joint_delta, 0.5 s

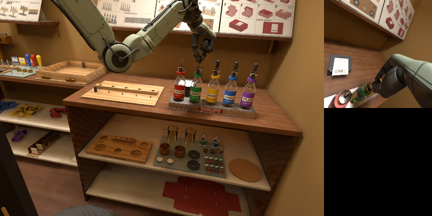R joints 15 26 103 1 -90 -1, 700 -142 269, 5 -1 -100, 97 -23 5, 2, tips 20 41 148, 21 71 150, 8 54 76, -13 52 68. Torso joints 787. Base. Camera -76 -617 439, 66 60 -45, 69 -72 4

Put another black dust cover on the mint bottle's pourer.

R500490494500517500498t501509497i501491497m500499500r500500500 B500500500
